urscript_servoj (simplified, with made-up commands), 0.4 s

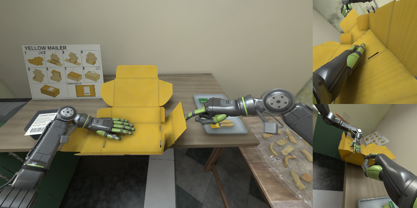R joints 34 64 -24 117 105 -60 -31, 417 -191 976, 12 33 -94, 38 86 35, 0, tips 33 78 94, 29 109 121, 5 40 64, -9 37 59, -22 38 54. L joints 34 31 -19 79 90 -89 -74, 481 173 818, 1 -31 -95, 1 95 -31, 30, tips 56 -104 74, 27 -144 96, 5 -154 101, -17 -145 97, -40 -123 85. Torso joints 377. Base. Head -3 41. Camera 104 -6 1355, 75 -4 -66, -5 -100 0
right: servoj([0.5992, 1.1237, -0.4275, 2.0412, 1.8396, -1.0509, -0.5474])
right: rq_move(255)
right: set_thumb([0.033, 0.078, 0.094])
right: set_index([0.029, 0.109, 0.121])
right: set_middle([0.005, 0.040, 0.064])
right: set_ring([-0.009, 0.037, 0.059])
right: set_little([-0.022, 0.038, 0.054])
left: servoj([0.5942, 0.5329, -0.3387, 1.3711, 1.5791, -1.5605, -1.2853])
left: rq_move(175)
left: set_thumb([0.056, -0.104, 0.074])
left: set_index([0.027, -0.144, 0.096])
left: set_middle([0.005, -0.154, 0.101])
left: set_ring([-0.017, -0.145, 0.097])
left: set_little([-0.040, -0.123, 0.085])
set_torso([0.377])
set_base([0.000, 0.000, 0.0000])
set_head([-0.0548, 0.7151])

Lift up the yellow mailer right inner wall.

right: servoj([0.7740, 1.0022, -0.5454, 2.0334, 1.7007, -1.1585, -0.3989])
right: set_index([0.029, 0.110, 0.121])
right: set_middle([0.005, 0.041, 0.064])
right: set_little([-0.021, 0.038, 0.054])
left: servoj([0.5993, 0.5337, -0.3641, 1.3780, 1.5436, -1.5625, -1.2686])
left: rq_move(215)
left: set_index([0.027, -0.143, 0.097])
left: set_middle([0.006, -0.139, 0.115])
left: set_ring([-0.017, -0.145, 0.098])
left: set_little([-0.041, -0.122, 0.085])
set_base([0.000, 0.000, -0.0005])
set_head([-0.0529, 0.7124])
